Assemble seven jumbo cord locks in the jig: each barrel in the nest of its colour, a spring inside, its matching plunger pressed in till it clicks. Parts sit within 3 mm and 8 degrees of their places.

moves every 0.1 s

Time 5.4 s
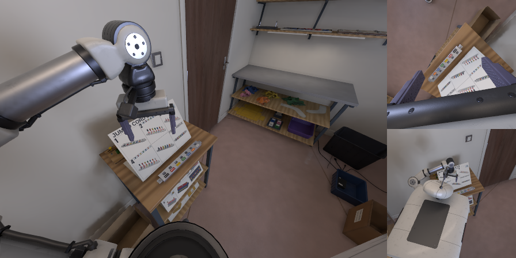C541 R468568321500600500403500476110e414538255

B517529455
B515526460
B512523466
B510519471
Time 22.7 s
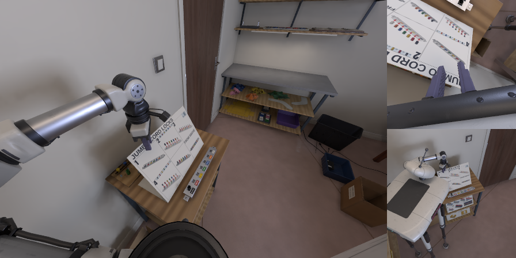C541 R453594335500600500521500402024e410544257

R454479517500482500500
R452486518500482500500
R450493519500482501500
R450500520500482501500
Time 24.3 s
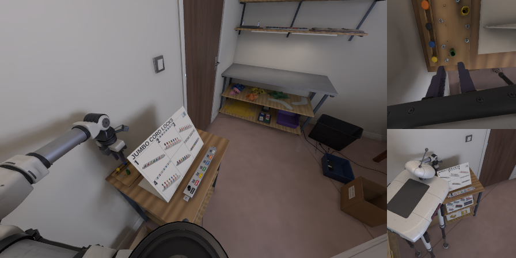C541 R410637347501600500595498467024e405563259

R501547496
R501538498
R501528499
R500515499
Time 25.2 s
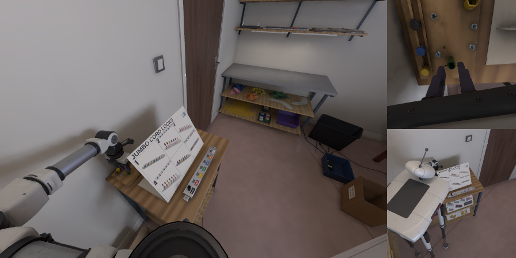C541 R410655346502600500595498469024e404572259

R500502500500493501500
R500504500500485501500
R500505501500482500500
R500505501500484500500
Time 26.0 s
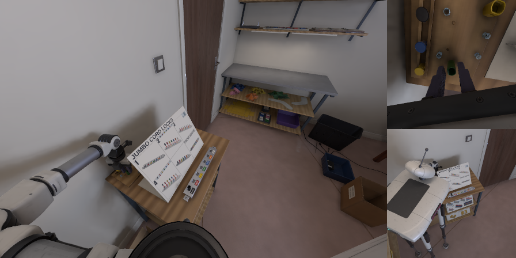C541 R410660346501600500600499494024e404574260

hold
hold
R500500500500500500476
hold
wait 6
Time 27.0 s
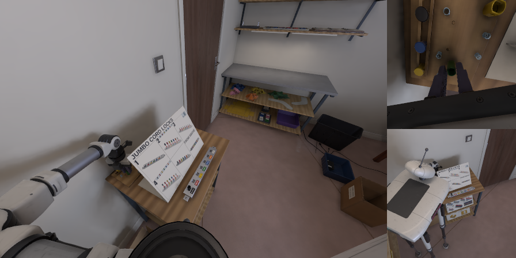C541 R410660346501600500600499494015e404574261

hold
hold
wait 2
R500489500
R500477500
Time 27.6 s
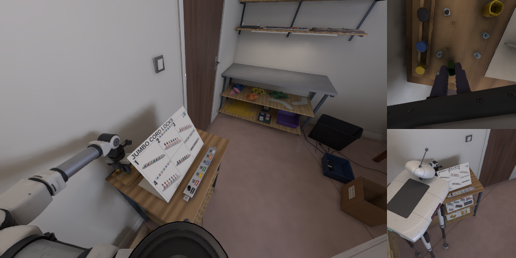C541 R410657346501600500600499494015e404573260

R501463500
R502455501
R505449503
R509447505
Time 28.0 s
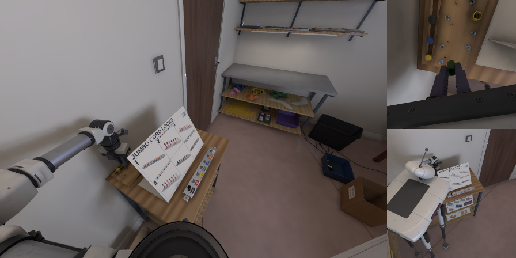C541 R412638346501600500600499494015e405564259

R514446506500500500500
R517447507
R520449508
R521450509
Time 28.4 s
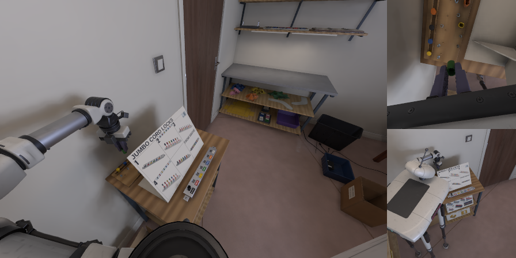C541 R419616349500600500600500494015e408552260

R524450509500501499500
R527452509500503499500e505491512
R531456507500505500500e504495513
R536461505500506500500
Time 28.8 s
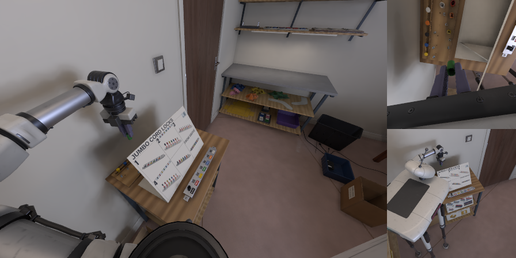C541 R431596353501600500599499489015e410546265

R544468501500507500500
R550478498500507500500
R553492496500507499500e504500515
R553504495499506499500e500512518
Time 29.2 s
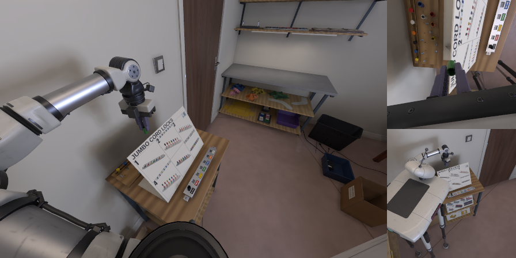C541 R449589352500600500598500480015e413541270

R551516496499506500500e501513521
R550525497500507500500
R547532499500507500500
R543536501500507500500
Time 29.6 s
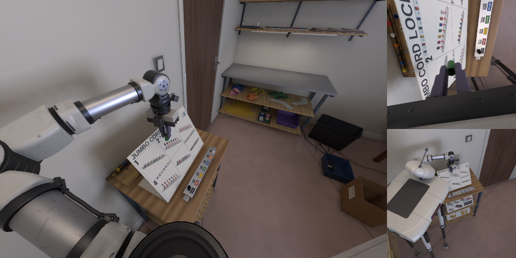C541 R472600350500600499595500470015e415546280

R540540502500506499500
R538542502500506499500
R536543502500507500500
R535544503501507500500
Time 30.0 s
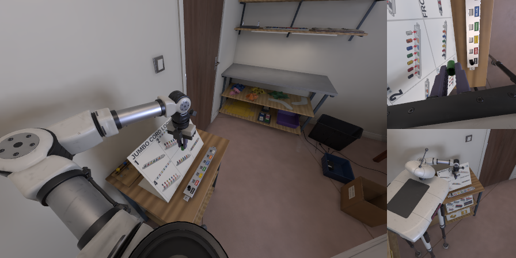C541 R488618351500600499592500461015e419552292

R534544504501507500500
R534544503500506500500
R534545503500505500500
R532545503501504500500
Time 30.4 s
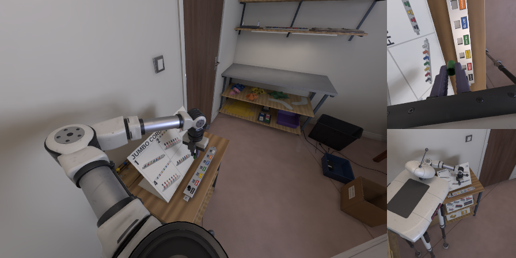C541 R502637352500600499588499453015e426560305

R527544503
R521543502
R513537501
R506528500
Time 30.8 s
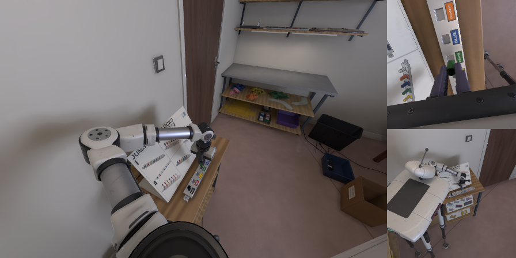C541 R510654352500600499588499452015e433569314

R501515500
R500505500
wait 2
R500501501
R499503501
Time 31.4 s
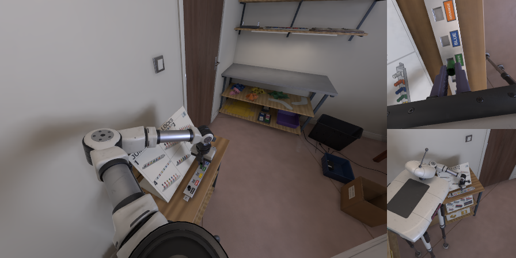C541 R510656353501600500588499452015e433571315

R499505501
R499506501
R500506501
R500506500
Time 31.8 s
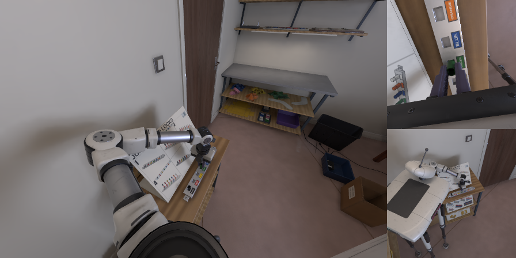C541 R510658353501600500588499452015e433573315

R500506500
R500508501
R500506501
R500503500
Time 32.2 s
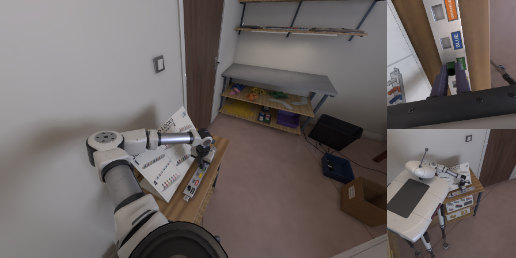C541 R510661353500600499588499452015e434574315

hold
hold
R501501500500500500510
hold
hold
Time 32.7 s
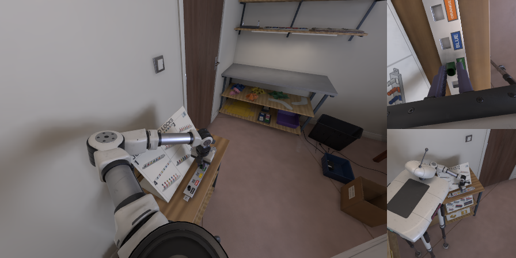C541 R510661353500600500588500452024e434574315

hold
hold
hold
R500492500e498500498
R499484501
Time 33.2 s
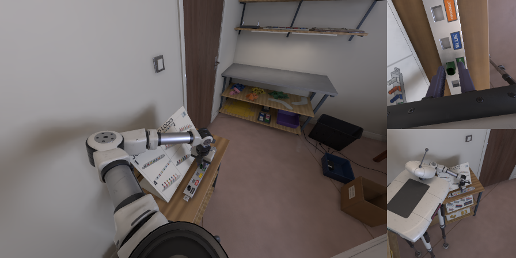C541 R510660353500600500588499452025e433574315

R497475501
R495470502
R491467504500497500500
R487466506499492500500
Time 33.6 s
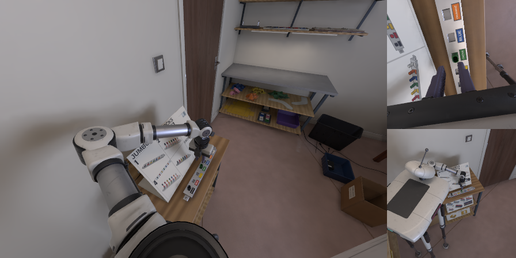C541 R507646354500600500589500455025e431568312

R484466508499488500500
R482467509500485500500
R482467509500483500500
R481468508499483500500
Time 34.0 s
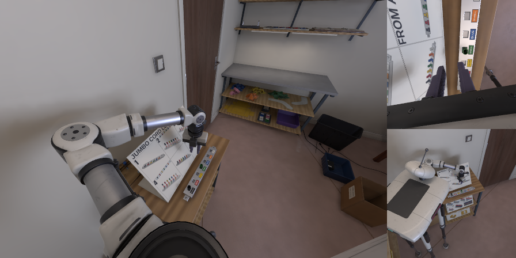C541 R500632358500600499597499476025e428560307

R481468509499483499500
R480469509500483500500
R480468509500483500500
R480469509499483500500
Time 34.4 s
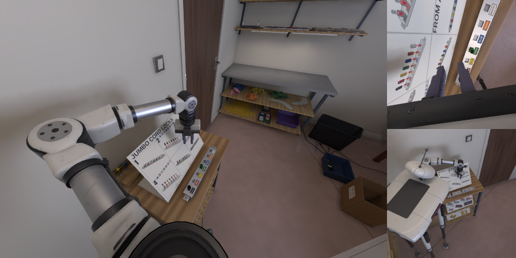C541 R491619362501600499600499501025e426553302

R480469510499483500500
R479470511500483500500
R478471511500483500500
R476472511499483500500
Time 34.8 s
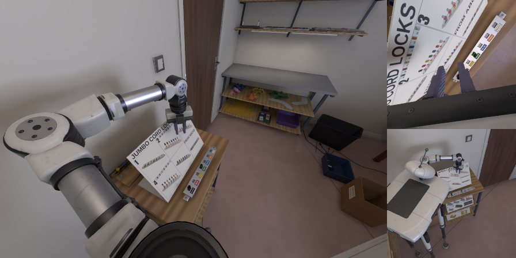C541 R482606367501600498597499526025e425547298

R475474512500483500500e498495495
R474476513500483500500e496505499
R472480514499483500500e497505500
R470483515499483500500
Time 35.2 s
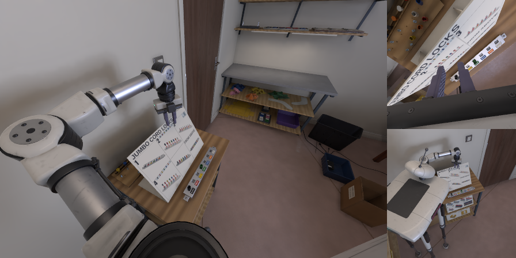C541 R472598372502600498589499546025e424547297

R468487516500483500500
R467491516500483500500
R466496517500483500500
R466501517500483500500
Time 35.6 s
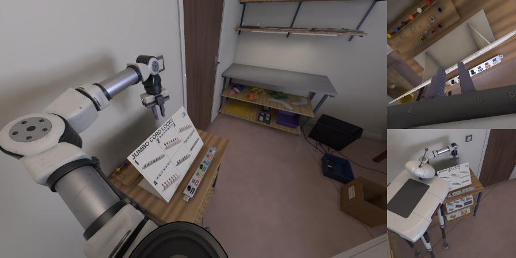C541 R459594379503600498574499567025e425546297

R468507517500483500500
R470514516500483500500
R474522513500483500500
R478528510500483500500
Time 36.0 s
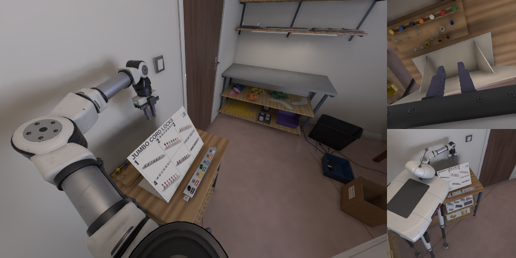C541 R445601386504600498552499585025e425549299

R485532507500483500500
R491536504500483501500
R496538501500483501500
R498538499500483500500
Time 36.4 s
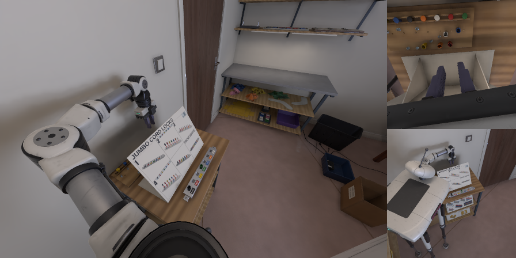C541 R441616387504600499529500596025e423555300

R499537499500483500500
R500538499500483500500
R501538499500483500500
R500538499500483500500
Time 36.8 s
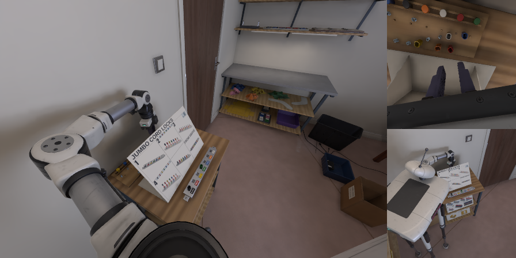C541 R442632387505600500505500600025e421562300

R500538499500487500500
R500538500500491500500
R501536500500495500500
R501532500500498500500
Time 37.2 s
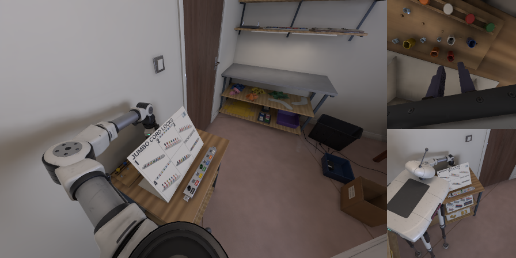C541 R442648387505600500493500600025e421569301

R500527499
R500520499
R500511500
hold
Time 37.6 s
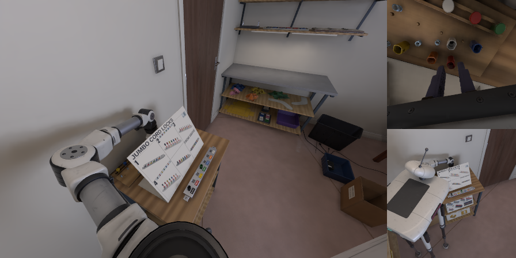C541 R442655387505600500493500600025e421574301

R500500500
hold
R500500500500499500500
R500502500500493499500
R500504499500487498500
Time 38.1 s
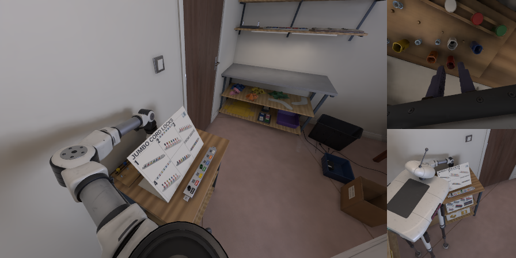C541 R442655386506600500486500599025e421574301

R500506499500483498500
R500506499500484498500
R501510499500490499500
R500513499
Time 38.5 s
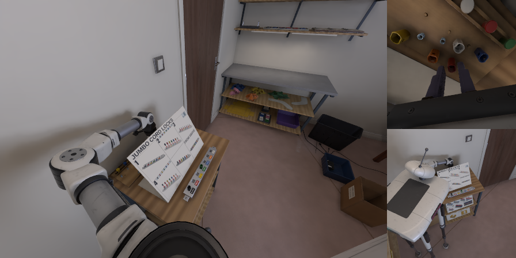C541 R442658386508600501468501595025e420575300

R500510500
R500505500
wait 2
R500500500500500500475
hold
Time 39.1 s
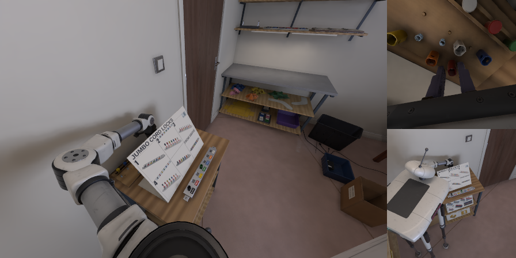C541 R442661386508600501468501595025e420577301

hold
hold
hold
hold
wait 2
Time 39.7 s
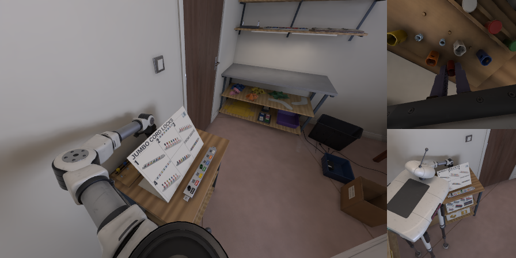C541 R442661386508600501468501595015e420577301

R500491500
R500482500
R499471500
R499465500e498486496
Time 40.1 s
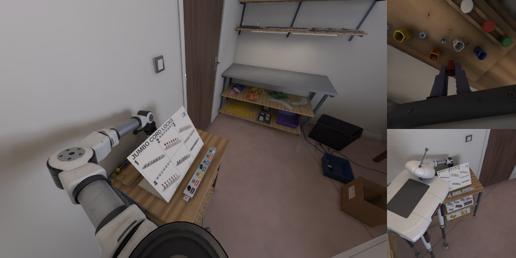C541 R442654386508600502468501595015e420573300

R499460500500504500500
R499458499500508499500
R499457499500513499500
R499457498500517500500
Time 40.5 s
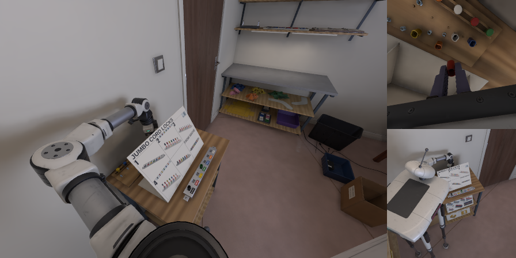C541 R441636386508600501479501598015e419565298

R498457497500519500500
R498457497500519500500
R498457497500519500500
R498457496500519500500
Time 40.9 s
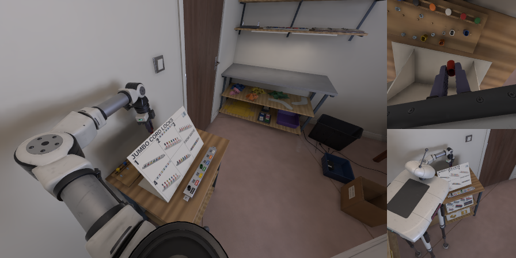C541 R441618385508600499507500600015e420557297

R497457495500519499500
R498457495500519499500
R500457494500519500500
R504459492500519500500
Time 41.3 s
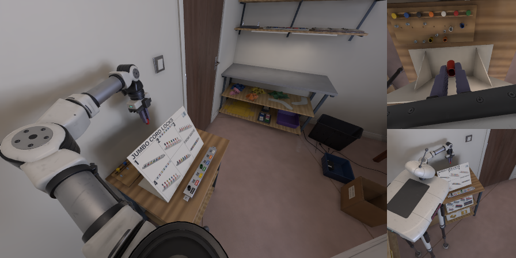C541 R440600382508600498534500594015e422550295

R508461489500519500500
R514464485500519500500
R522471481500519500500
R528479477500519500500
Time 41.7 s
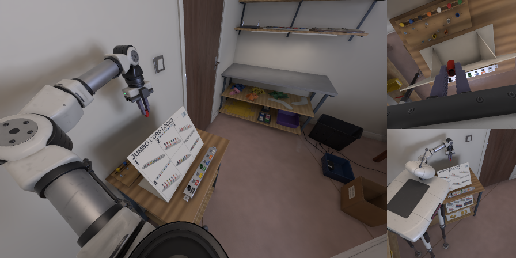C541 R445585376507600496559499581015e423543292

R532489475500519500500
R534497475500519500500
R534506476499519499500
R533512477499519499500
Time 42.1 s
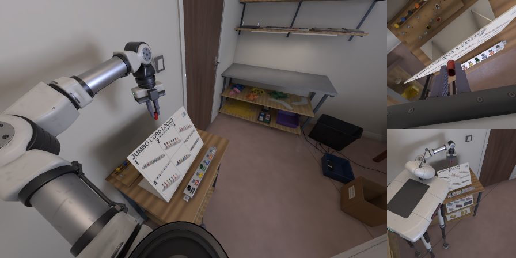C541 R459583366505600495579499561015e421541288

R531519477500519500500
R529524478500519500500
R527528480500519499500
R524531482500519499500e494519504
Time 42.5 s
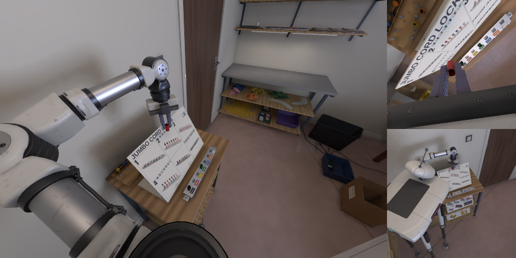C541 R472592356503600494593499537015e419545287

R522533483500519500500e494521505
R521534483500519500500e496518505
R520535484500519500500e497517505
R518536485500519500500e497520506
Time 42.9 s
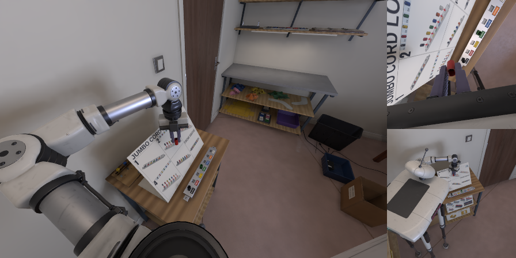C541 R481607349502600493600499509015e417553289

R517537486500519500500
R517538486500519500500
R517537485500519500500
R517537485500519500500
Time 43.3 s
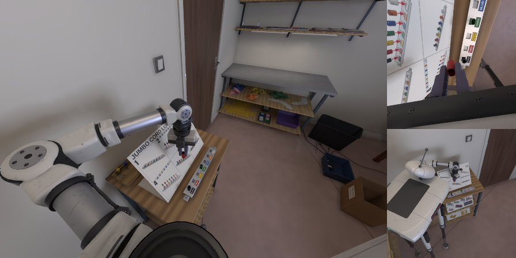C541 R488622342499600493598499481015e417562292

R517537486500519500500
R517538486500518500500
R516538487500515500500
R515538488500511500500
